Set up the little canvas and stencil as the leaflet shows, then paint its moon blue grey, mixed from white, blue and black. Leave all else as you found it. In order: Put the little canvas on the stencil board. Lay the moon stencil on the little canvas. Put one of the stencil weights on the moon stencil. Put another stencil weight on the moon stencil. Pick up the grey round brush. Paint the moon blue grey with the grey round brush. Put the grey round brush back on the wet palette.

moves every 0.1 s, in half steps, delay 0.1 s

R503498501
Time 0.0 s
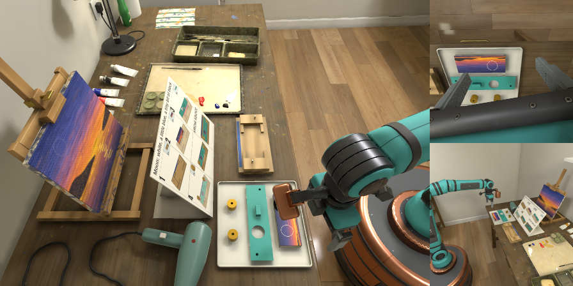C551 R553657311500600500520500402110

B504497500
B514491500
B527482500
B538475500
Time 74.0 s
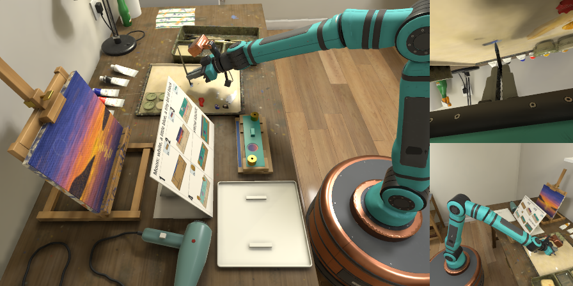C551 R466678476413547513485500401005

R505498507
R503498508
R503498508
R503498508
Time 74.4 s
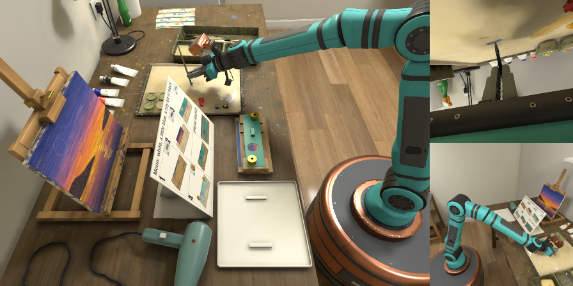C551 R467678478413547513485500401005

R503498508
R503498508
R503498508
R503498501
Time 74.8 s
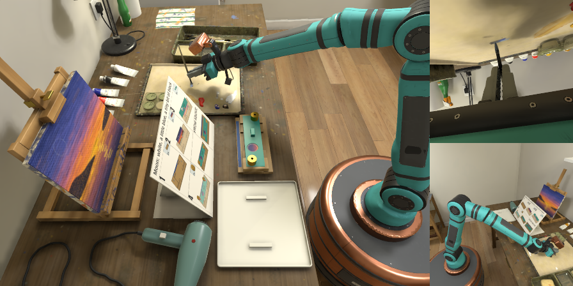C551 R467678479413547513485500401005

R501498497
R502498493
R501498491
R500498489
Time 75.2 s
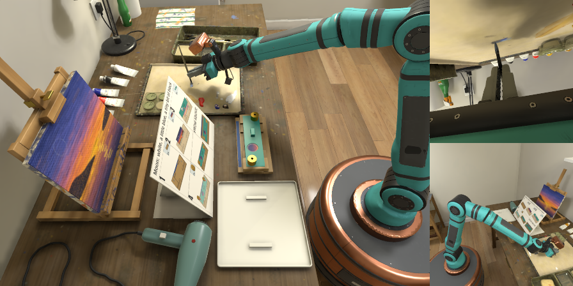C551 R467678480413547514485500401005

R500498487
R500498487
R500498487
R500498487
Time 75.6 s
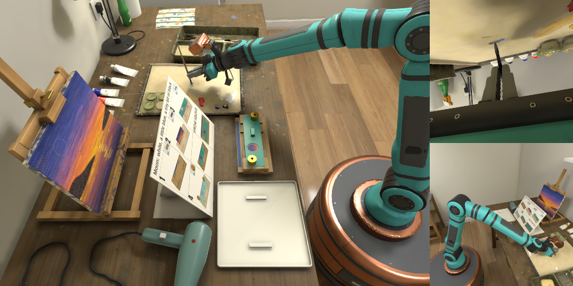C551 R467678478413547514485501401005

R500498487
R500498487
R499498490
R499498490
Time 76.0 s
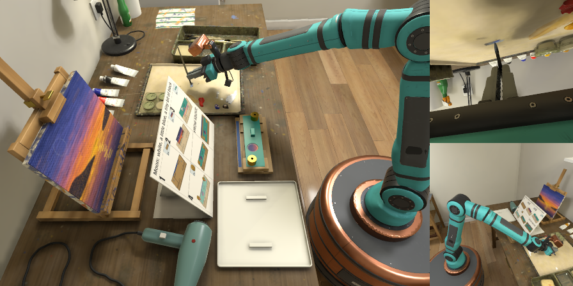C551 R467678477413547514485500401005

R500498489
R500498489
R500498489
R500498489
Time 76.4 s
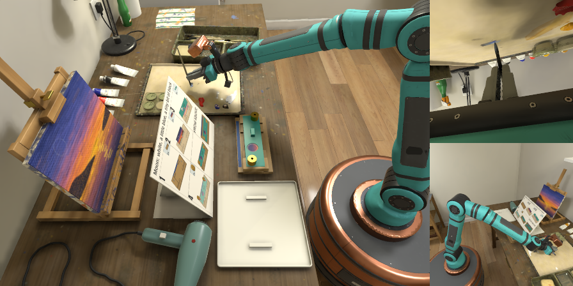C551 R466678476413547514485501401005

R500498489
hold
hold
hold
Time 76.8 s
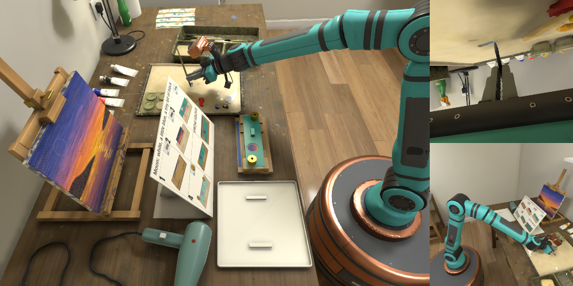C551 R466678474413547514485501401005

R502498499
R501498502
R501498504
R502498506
